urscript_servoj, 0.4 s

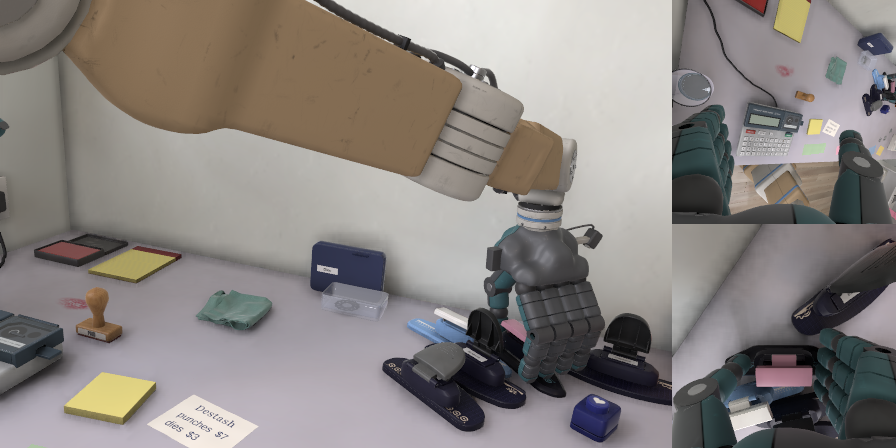R joints 12 73 28 -110 77 -51, 255 -885 36, -2 -7 -100, -100 8 1, 97, tips 0 -63 181, 43 60 184, 14 60 184, -14 60 184, -43 60 184. L joints 74 -5 55 39 -115 105, 598 -119 270, -15 -40 -90, -40 -81 42, 156, tips 0 97 180, 43 -93 183, 14 -93 183, -14 -93 183, -43 -93 183. Torso joints 472. Camera -293 -282 426, 86 -43 -29, -43 -90 7
servoj([0.2094, 1.2791, 0.4809, -1.9163, 1.3451, -0.8840]) # right
rq_move(96) # right
set_thumb([0.000, -0.063, 0.181]) # right
set_index([0.043, 0.060, 0.184]) # right
set_middle([0.014, 0.060, 0.184]) # right
set_ring([-0.014, 0.060, 0.184]) # right
set_little([-0.043, 0.060, 0.184]) # right
servoj([1.2880, -0.0940, 0.9577, 0.6741, -2.0020, 1.8375]) # left
rq_move(0) # left
set_thumb([0.000, 0.097, 0.180]) # left
set_index([0.043, -0.093, 0.183]) # left
set_middle([0.014, -0.093, 0.183]) # left
set_ring([-0.014, -0.093, 0.183]) # left
set_little([-0.043, -0.093, 0.183]) # left
set_torso([0.472])

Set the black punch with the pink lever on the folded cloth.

servoj([0.2184, 1.2744, 0.4706, -1.9268, 1.3454, -0.8879]) # right
rq_move(130) # right
set_thumb([0.000, -0.052, 0.181]) # right
set_index([0.043, 0.048, 0.184]) # right
set_middle([0.014, 0.048, 0.184]) # right
set_ring([-0.014, 0.048, 0.184]) # right
set_little([-0.043, 0.048, 0.184]) # right
servoj([1.2897, -0.0945, 0.9550, 0.6737, -2.0009, 1.8371]) # left
